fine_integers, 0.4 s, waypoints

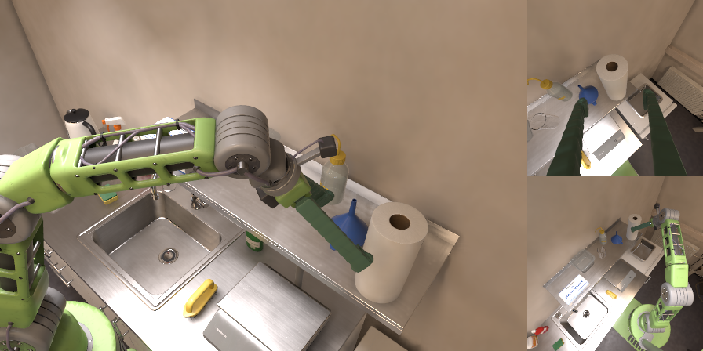R 552 -478 258, 50 -31 -81, -53 -85 0, 140. Camera 86 -677 858, 55 47 -69, 65 -76 0
55232,-47762,25825,27300,-7786,8907,14000

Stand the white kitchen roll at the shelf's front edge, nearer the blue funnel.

done
